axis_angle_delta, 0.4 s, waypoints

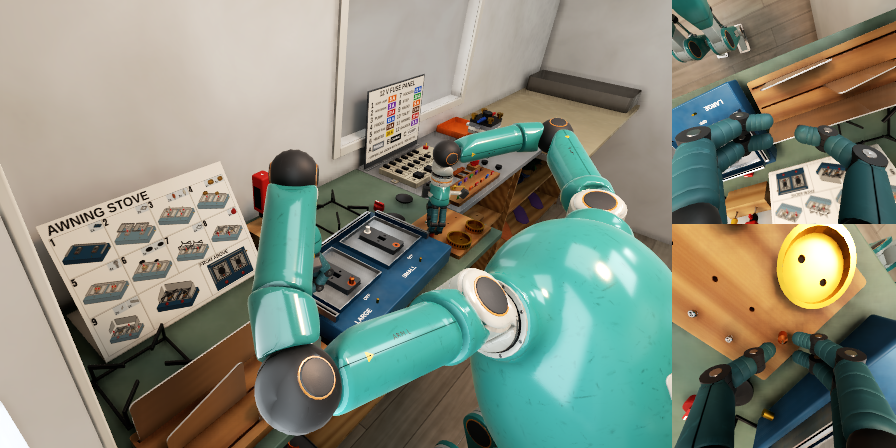R 477 -209 48, 0 0 -100, -79 61 0, 18, tips 0 -18 145, 12 17 147, -12 17 146. L 331 391 224, 0 0 -100, 25 97 0, 20, tips 0 19 129, 12 -18 131, -12 -18 131. Base. Camera -137 725 752, 62 -56 -55, -64 -76 5

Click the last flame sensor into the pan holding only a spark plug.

right position: 0.0 -0.1 -1.3; rotation: -0.66 -0.08 0.75 0.1; gripper: 1.6; thumb: 0.0 0.2 0.0; index: 0.0 -0.2 0.0; middle: 0.0 -0.2 0.0
left position: 0.0 0.0 0.0; gripper: 2.1; thumb: 0.0 0.0 0.0; index: 0.0 0.0 0.0; middle: 0.0 0.0 0.0
base: 0.0 0.0 0.0
